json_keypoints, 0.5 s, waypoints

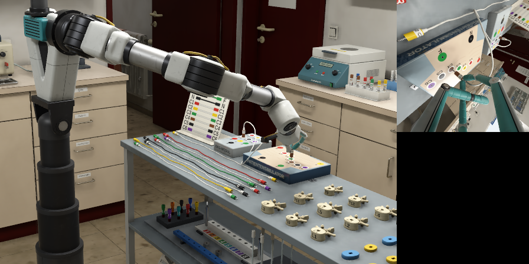R 710 -407 94, 65 47 -59, 49 33 80, 33, tips 0 53 154, 7 3 198, -7 3 198. Base. Camera -838 -1829 763, 60 75 -28, 79 -62 2
{"arm": {"points": [631.7, -463.5, 165.1, 696.9, -415.8, 72.6, 723.0, -398.3, 115.0], "thumb": [0.0, 53.2, 154.1], "index": [7.2, 3.0, 198.0], "middle": [-6.7, 3.3, 198.1]}, "base": [0.0, 0.0, 0.000]}

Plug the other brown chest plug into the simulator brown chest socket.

{"arm": {"points": [631.3, -464.6, 153.1, 699.9, -413.7, 66.7, 718.8, -401.3, 97.4], "index": [-2.6, 2.9, 194.8], "middle": [3.1, 2.9, 194.9]}, "base": [0.0, 0.1, 0.000]}
